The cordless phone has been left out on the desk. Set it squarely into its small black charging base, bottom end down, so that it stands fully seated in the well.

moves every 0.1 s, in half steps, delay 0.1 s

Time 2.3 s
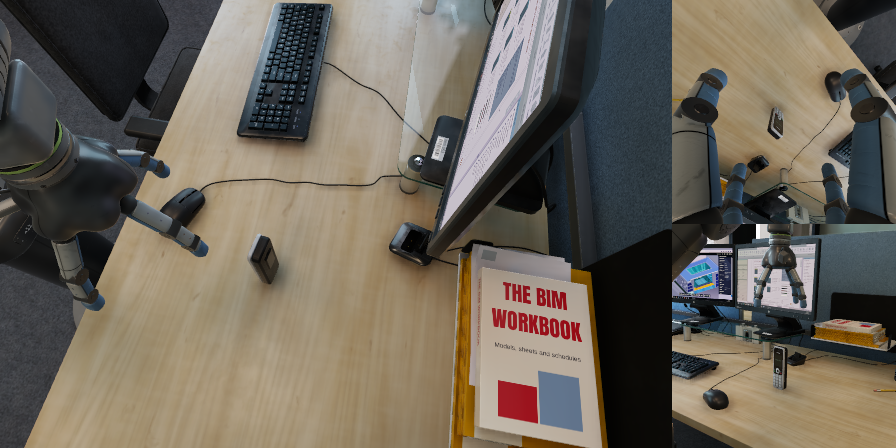C566 R445609294500600500526500597150t500414647i586500647m500586647r414500647e356562282

hold
R502504501497496500500t500506500i494500500m500494500r506500500
R504512505490490500500t500512500i489500500m500489500r511500500
R506522509483480499500i489500500m500489500r511500500
R507532513477472500500t500509499i490500499m500490499r510500499
R509538514472466501500t500506500i489500500m500489500r511500500
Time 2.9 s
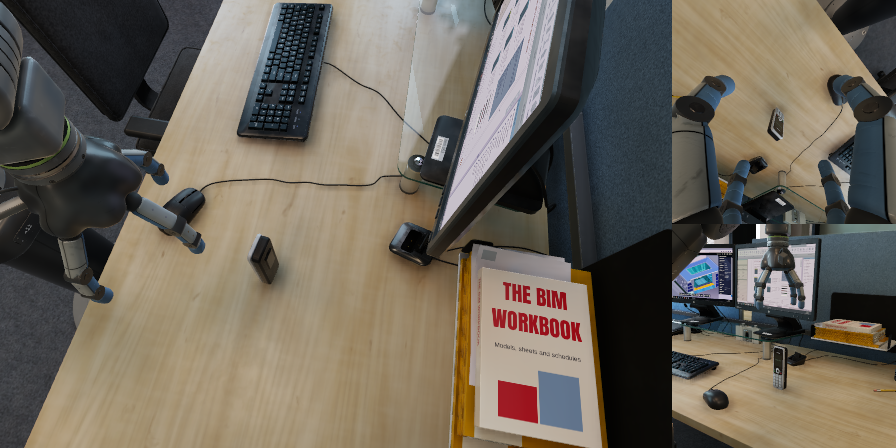C566 R446610294500600495521505598135t500424647i576500647m500576647r424500647e356562282

R511544516469464501500t500506500i489500500m500489500r511500500
R512546517469464501500t500506500i488500500m500488500r512500500
R512548517469464501500t500506500i489500500m500489500r511500500
R511548519470464500500t500507500i490500500m500490500r510500500
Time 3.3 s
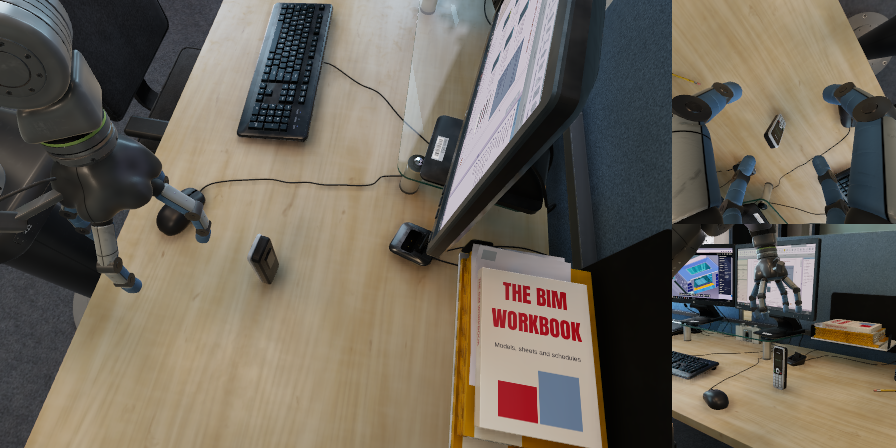C566 R447617296502598478501522598115t500432647i563500647m500563647r437500647e358560285

R513548520468464498500t500508500i495500500m500495500r505500500e514496511
R512550517468466498500t500509500i496500500m500496500r504500500
R514550518467466500500t500505500i499500500m500499500r501500500
R512550517469466501500t500505500i486500499m500486499r514500499
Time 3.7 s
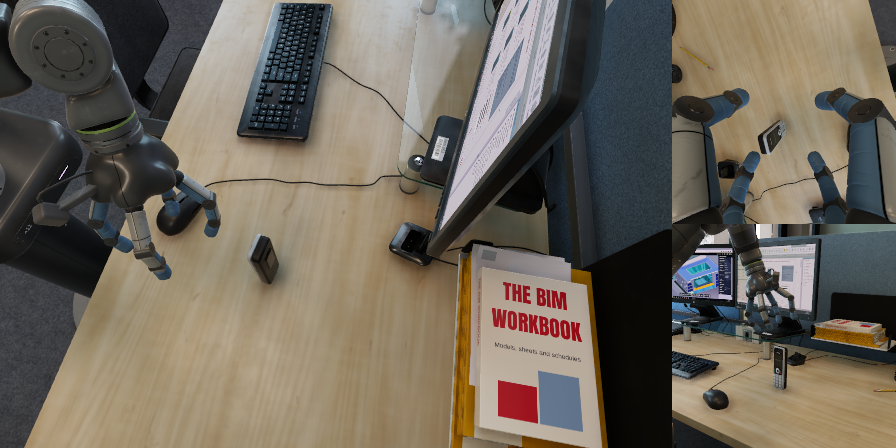C566 R450626299509592461480540590098t500441647i555500647m500555647r445500647e361559287

R514548518469464501500t500499500i499500500m500499500r501500500
R512548517470464500500t500503500
R511548519470464500500
R509548517470464500500
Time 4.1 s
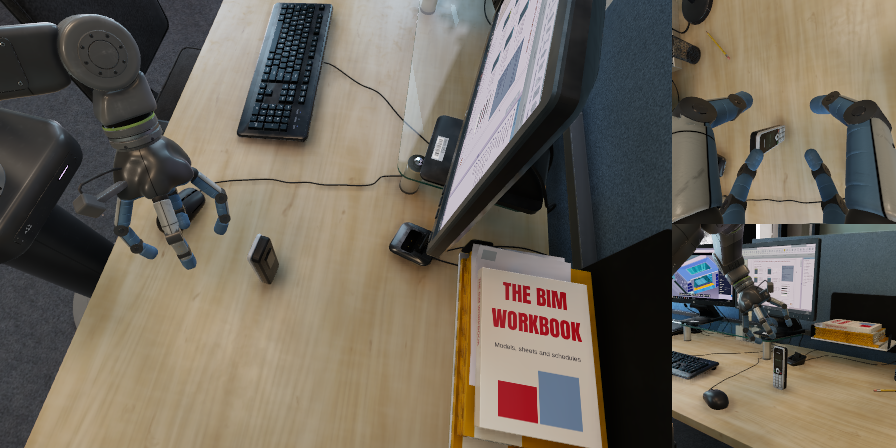C566 R452634301518583447462555574090t500444647i550500647m500550647r450500647e364558291

R511544516470464500500e523502513
R507542513470464500500
R507542513470464500500
R506540512470464500500
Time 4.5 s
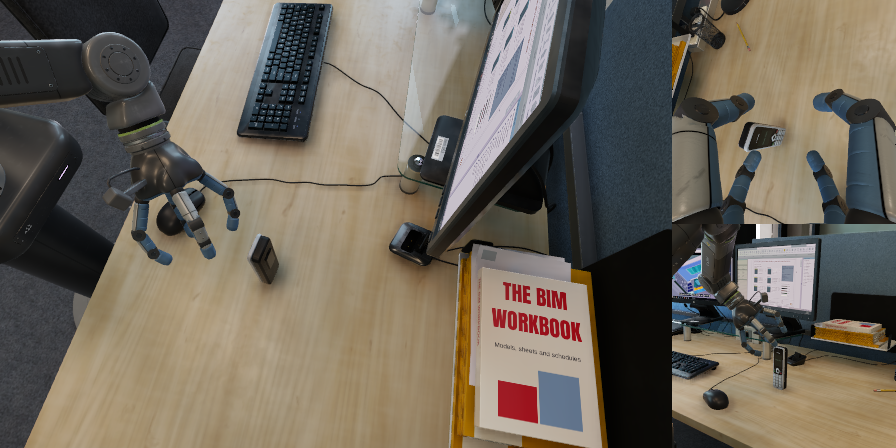C566 R455643304532571438447568550090t500447647i553500647m500553647r447500647e369559294

R506538512470464500500
R506534512470462500500
R504534511470462500500
R503532510472462501500e518508503
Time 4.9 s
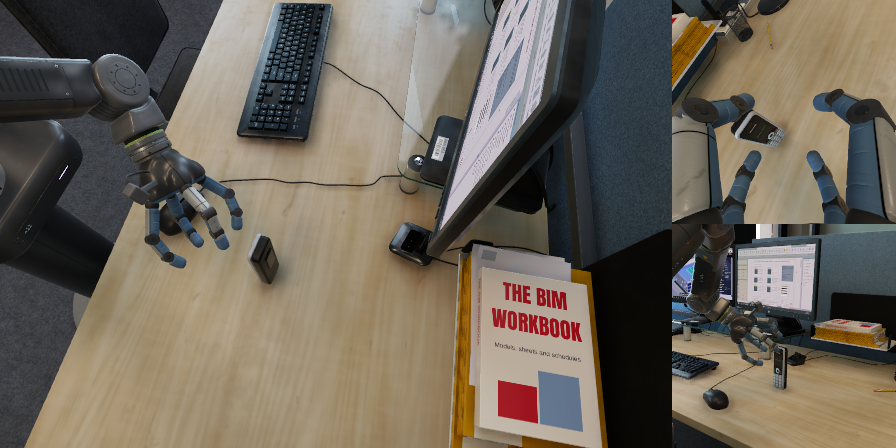C566 R456649306547559434439575524090t500447647i553500647m500553647r447500647e373559297

R501530508473464499500
R501528508473462499500
R501526506471462498500
R501526506471462498500
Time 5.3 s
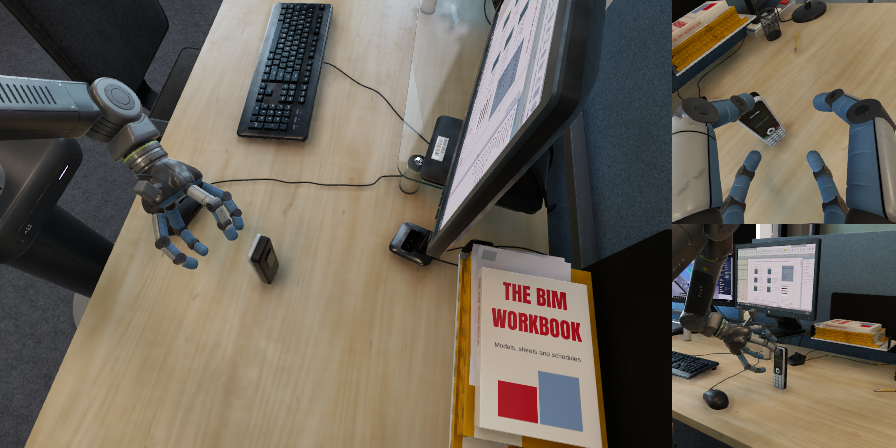C566 R457653307559549436436577501090t500447647i553500647m500553647r447500647e375560297

R500524507471462498500
R498522506473462499500
R498520506473462499500
R499518502474464498500
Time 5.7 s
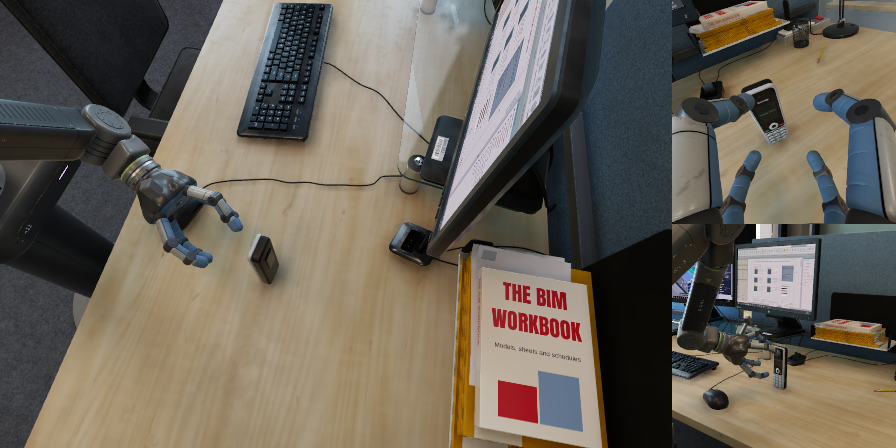C566 R458657309575537446441575469090t500447647i553500647m500553647r447500647e378562297

R499516502477466497500
R499512502480472497500
R498510503484478498500
R499506502488484499500
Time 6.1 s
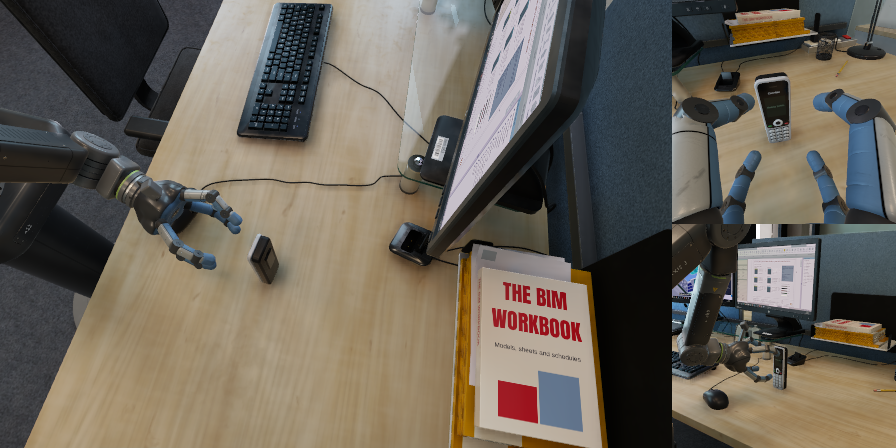C566 R458660309584530456449570451090t500447647i553500647m500553647r447500647e378563296

hold
hold
hold
R503500500
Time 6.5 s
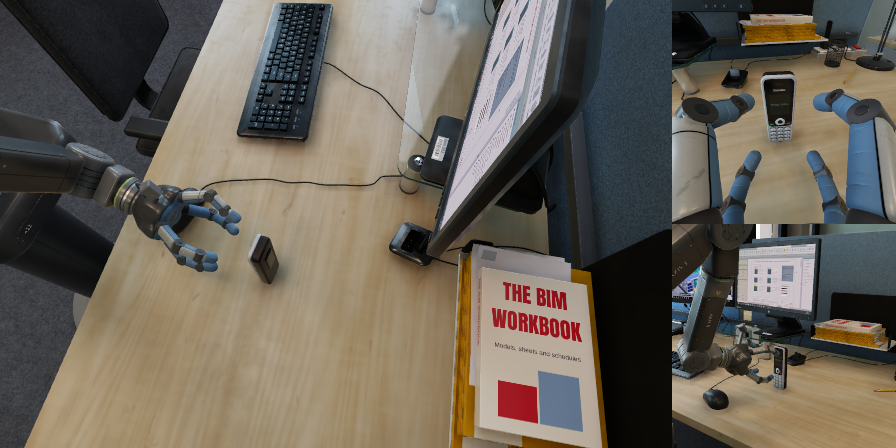C566 R458660310588527460453568443090t500447647i553500647m500553647r447500647e379564295

R515504497498498493500
R530510490495494486500
R542516484493492482500
R545518481493490480500
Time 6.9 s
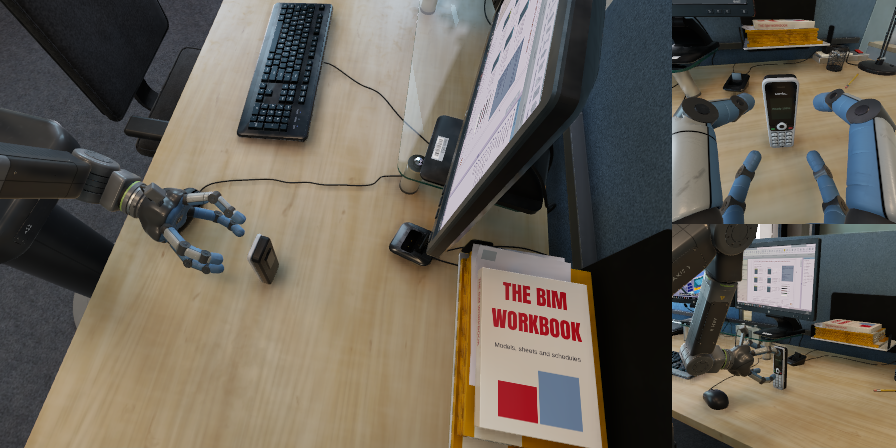C566 R461661309589523461457569442090t500447647i553500647m500553647r447500647e381566294

R545516484493490480500
R541516483492490481500
R535512487494494485500
R531512489494496491500
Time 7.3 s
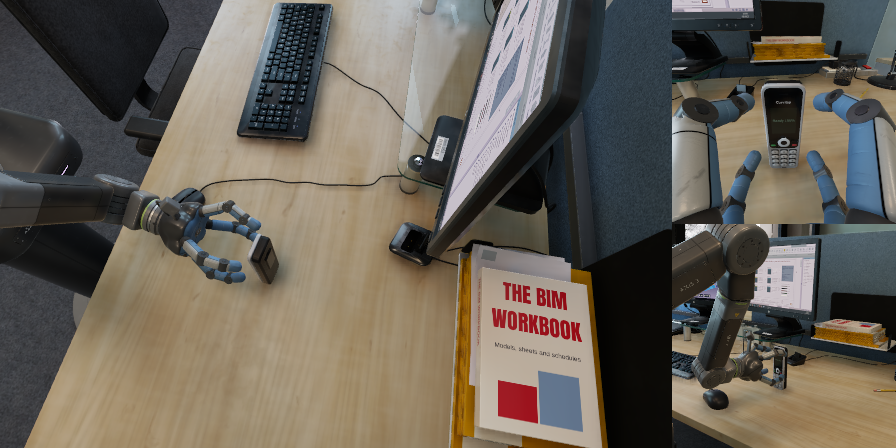C566 R469664306594509466470571436090t500447647i553500647m500553647r447500647e388577290

R527508491
R524506491t500503500i497500500m500497500r503500500
R518504493t500505500i495500500m500495500r505500500
R514504495t500505500
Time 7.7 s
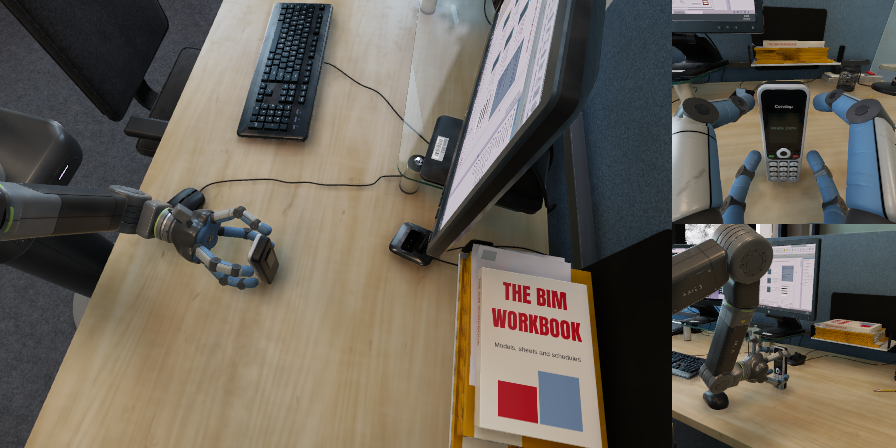C566 R474665304594507467472570435086t500449647i551500647m500551647r449500647e389580290

Rt500505500i495500500m500495500r505500500
Rt500505500i495500500m500495500r505500500
Rt500505500i495500500m500495500r505500500
Rt500505500i495500500m500495500r505500500
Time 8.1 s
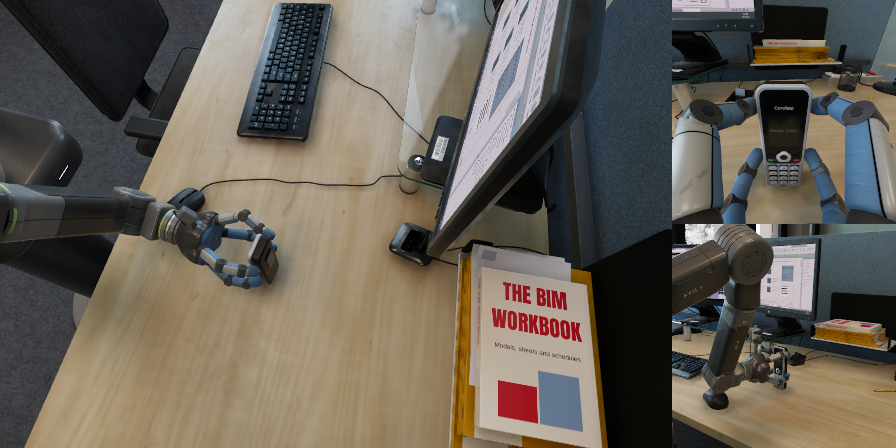C566 R474665304594507467472570435073t500456647i545500647m500545647r455500647e390580290

Rt500505500i495500500m500495500r505500500
Rt500501500i499500500m500495500r505500500
Rt500506498i491500498m500491498r509500498
R500498500t500513496i482500495m500482495r517500495
R500490500t500518495i474499492m499475492r524501492
R500480500
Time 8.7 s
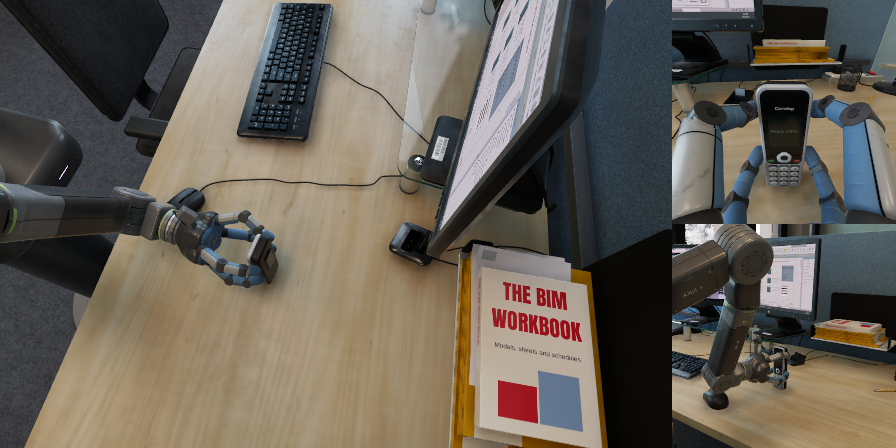C566 R474665304594507467472570435067t500459646i542501646m501541646r459499646e390580290

R500468500i477495493m496479494r520504494
R500458500i478493493r520505494
R500458500i478492493r520506494
R500466500m495480494
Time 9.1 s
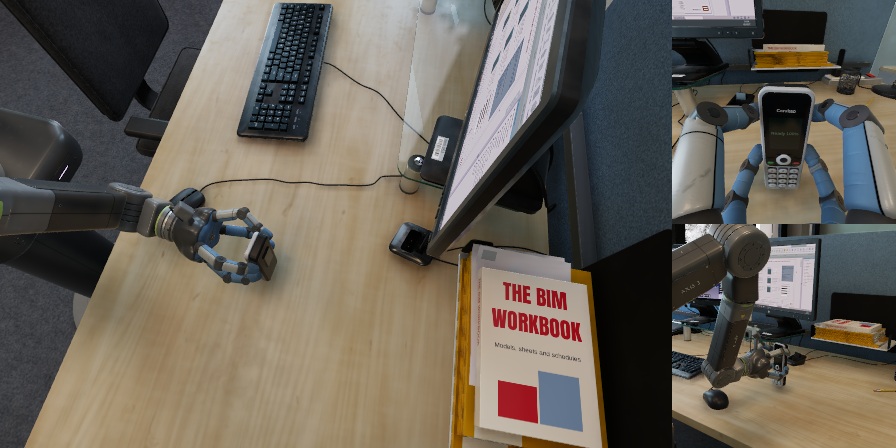C566 R474660304594507467472570435062t500461646i540504646m502539646r461497646e386574291

hold
R500492500i478490493r520507494
hold
Ri478489493m494480494r520508494
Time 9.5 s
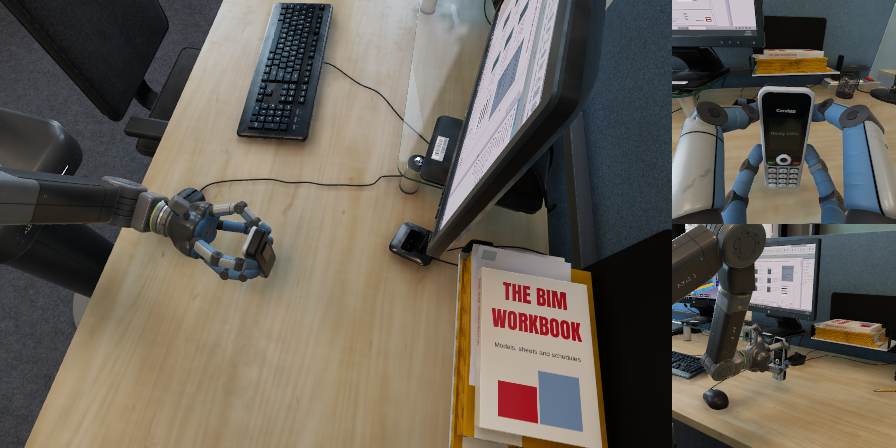C566 R474656304594507467472570435062t500461646i540503646m502539646r461498646e385572292

hold
R504500501
R523500503502504501500i478488493m493480494r520509494
R548500506502508504500
R581498512502512507500i478487492m492480493r520510493
R607498519501514508500
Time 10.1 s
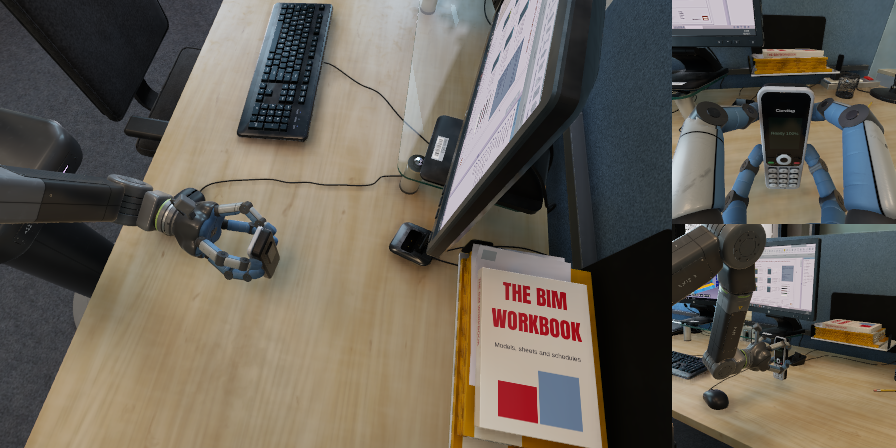C566 R479656304593508464469570436062t500461646i540503646m503539646r461498646e387574293

R621498522501516508500i478486492r520511493
R623500526503516510500
R624500529503514510500
R624500529504512508500i478485492m490480493
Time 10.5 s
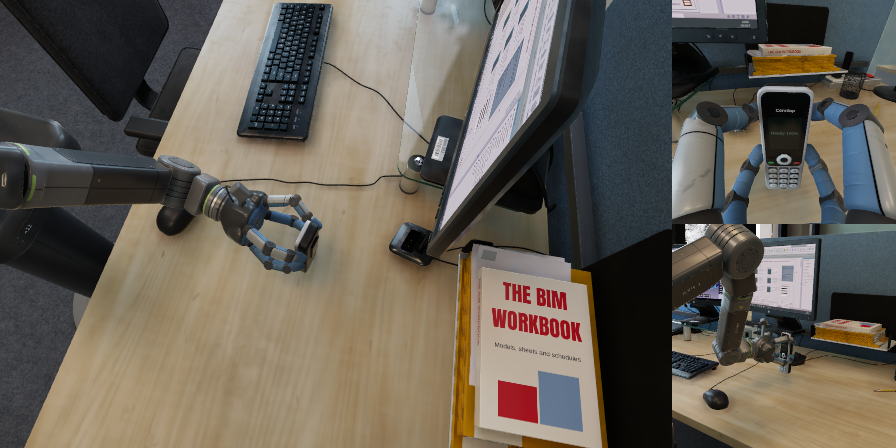C566 R500656308589514456459569440062t500461646i540502646m503539646r461498646e397581300

R624500529502510507500
R622500528502508507500
R622500528502508507500m489480493r520512493
R622500525502506507500
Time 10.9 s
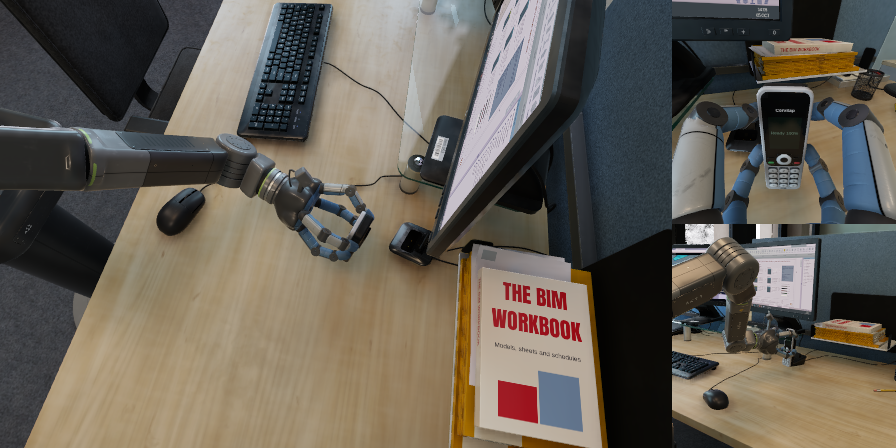C566 R521657313585518450453568444062t500460646i540502646m503539646r461498646e406591309

R614500522504506505500
R602500515502504504500
R583498510500504503500m488480493r520513493
R565498507500502503500
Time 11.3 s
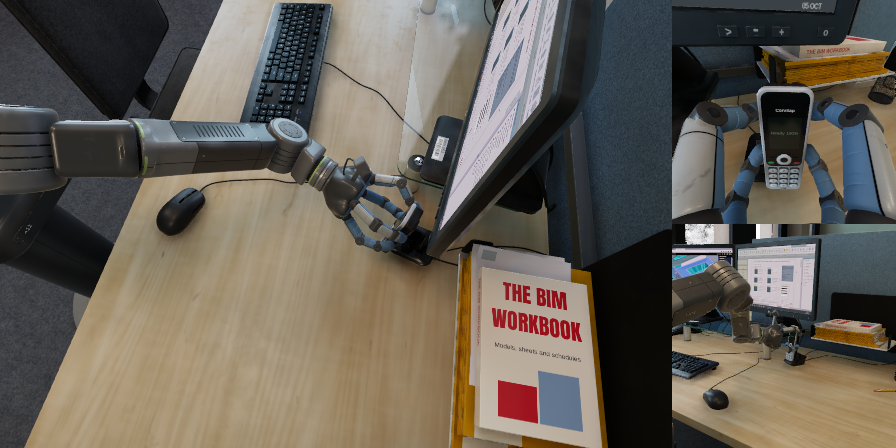C566 R540657316582522447448567447062t500461646i540502646m503539646r461498646e413604319

R548498504
R533500503
R519500502500500500500m487480493r520514493
hold
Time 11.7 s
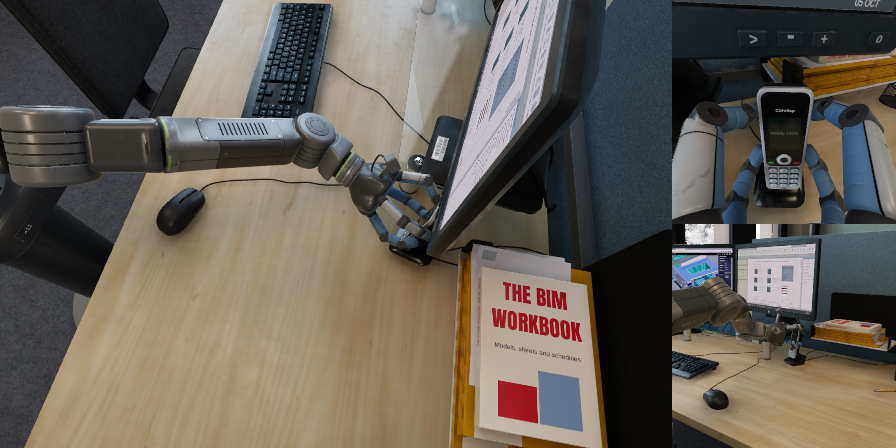C566 R548657317581523447447567448062t500461646i540502646m503539646r461498646e415610324

hold
Rm486480493
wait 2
R502502497502500501500
R506504495503500502500
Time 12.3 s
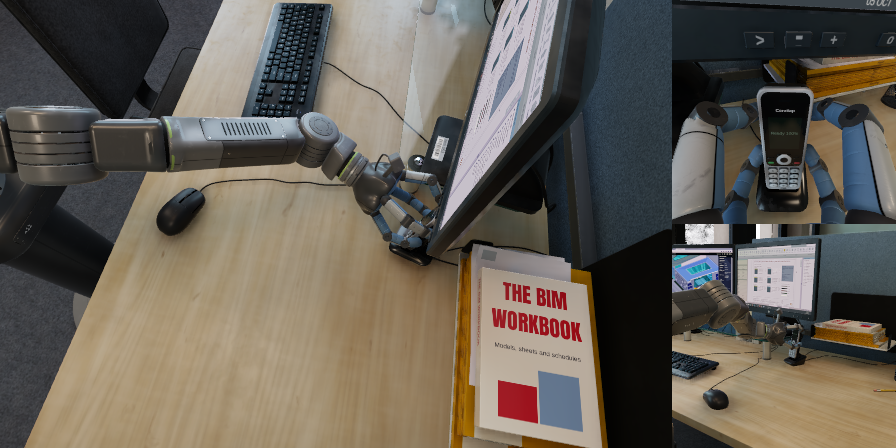C566 R549657317581523447447567448062t500461646i540502646m502539646r461498646e416611325

R509506494505500504500
R508506496505500504500
R504508498
R500512500
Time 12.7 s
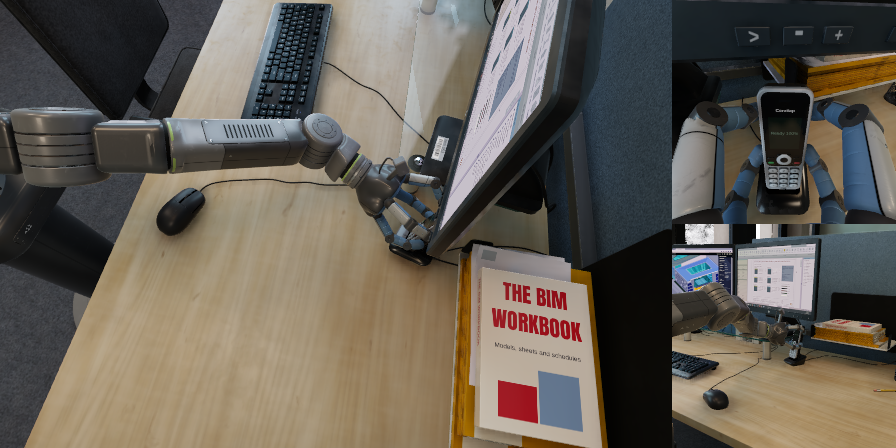C566 R550658316581526447445567450062t500461646i540502646m502539646r461498646e416613326

R499514502
R497514500
R497512500
R496512502
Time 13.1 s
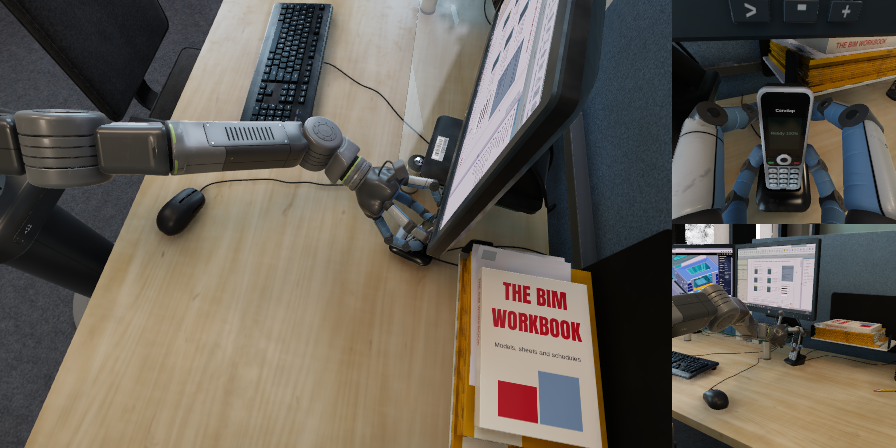C566 R550661316581527447445567450062t500461646i540502646m502539646r461498646e416614326

R496512502
R498512503
R499510502
hold
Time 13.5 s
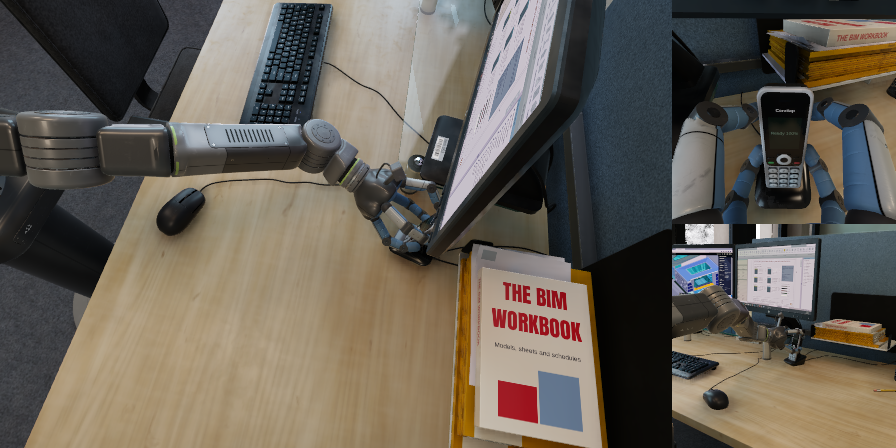C566 R550663316581526447445567450062t500461646i540502646m502539646r461498646e416615326

R500504500502500501500
hold
hold
R499502502t501511496i482493494m492484495r516507495
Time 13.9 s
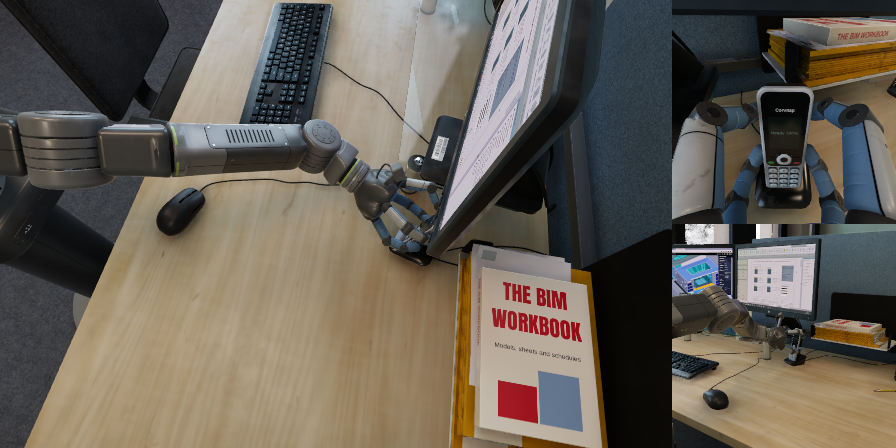C566 R550663316581527447445567450062t500460646i540502646m503539646r461498646e416615326

Rt500504499i494497499m497495499r505503499
Rt500499500i501500500m500501500r499500500
R500500500t500499500i501500500
Rt500498500i501499500m499502500r498501500
R499498502t500498500i502499500m498502500r497501500
R492498504t500494500i505498500m498507500r493502500
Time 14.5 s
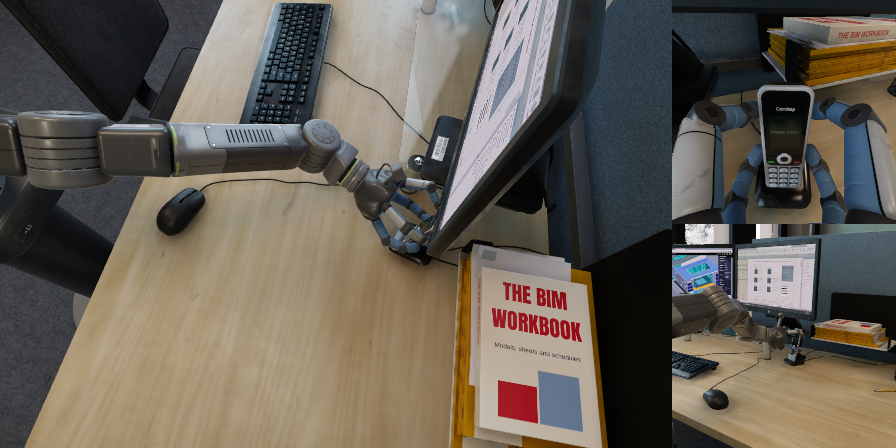C566 R549663316581527447445567450067t500458646i543503646m504541646r459497646e416615326

R483496509t500488500i513497500m497514500r486503500
R470496513t500483500i517498500m497519500r483502500
R461494518t500487500i513499500m498515500r486501500
R447492523t500493500m499508500r492500500
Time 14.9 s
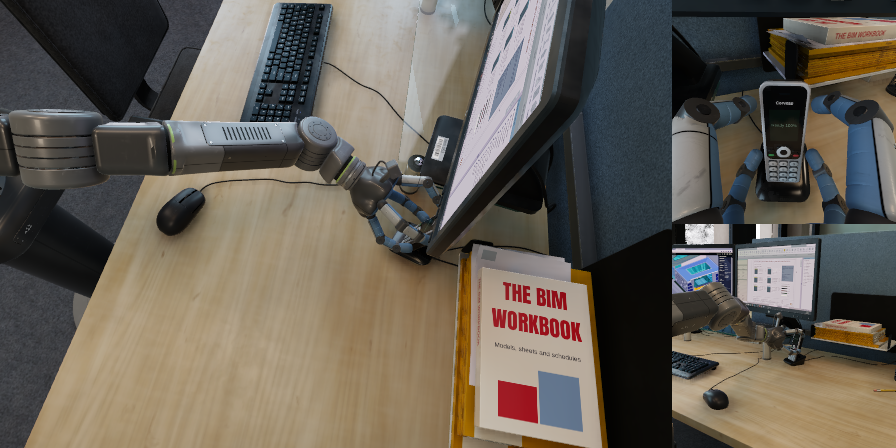C566 R546662318581527448445567450095t500444646i555500647m500555646r445500646e415609323

R438490525
R428486525e481440465
R425486523
R433486519
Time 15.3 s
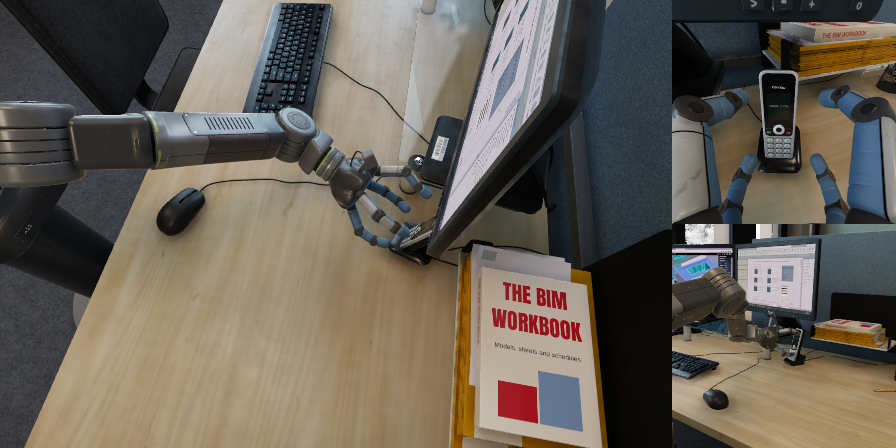C566 R535661322581527448445567450104t500440646i560500646m500560646r440500646e412599318

R448488515
R470494507
hold
hold
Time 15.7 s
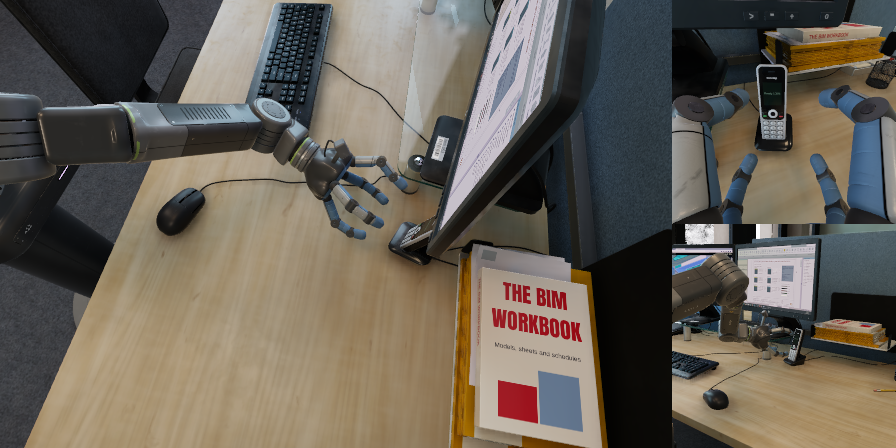C566 R527659325581527448445567450104t500440646i560500646m500560646r440500646e410594316

R500500500
hold
hold
hold
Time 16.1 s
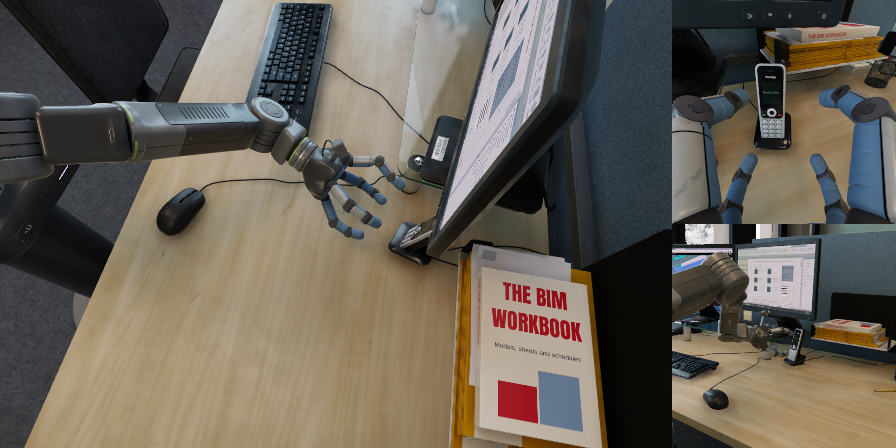C566 R526659325581527447445567450104t500440646i560500646m500560646r440500646e410594316

hold
hold
hold
hold
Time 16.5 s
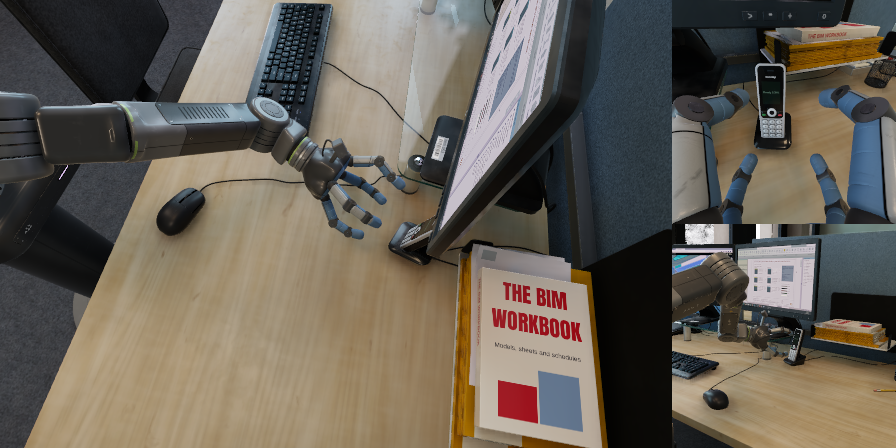C566 R526659325581527447445567450104t500440646i560500646m500560646r440500646e410594316

done
